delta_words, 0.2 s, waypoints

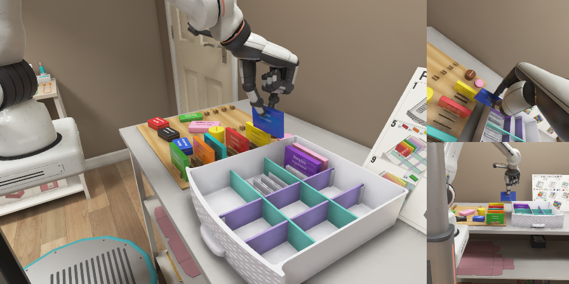R 122 234 644, 10 99 4, 87 -11 47, 0, tips 21 51 176, 23 81 178, 9 62 91, -14 59 81, -31 59 73. Base. Camera 406, -2 45 89, 100 5 0

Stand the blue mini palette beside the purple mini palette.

R right 27 up 5 near 47 tipaway 1 tipright 4t501513496i502489496m500501499r499502500l501500500
